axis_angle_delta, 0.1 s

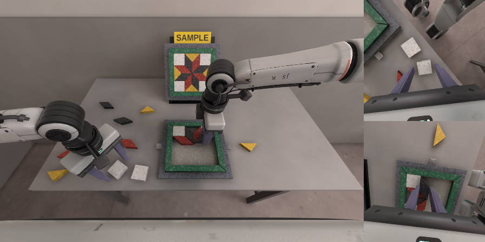R 412 -87 50, 0 0 -100, -100 0 0, 32. L 304 223 30, 0 0 -100, -84 54 0, 70. Base. Head 0 53. Camera 145 0 496, 61 0 -79, 0 -100 0

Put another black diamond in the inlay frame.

right position: 0.0 0.0 -0.6; rotation: 0.44 -0.79 0.43 0.1; gripper: 2.2
left position: 0.0 0.0 -0.6; rotation: 0.00 0.00 1.00 0.5
head: -0.1 -0.1
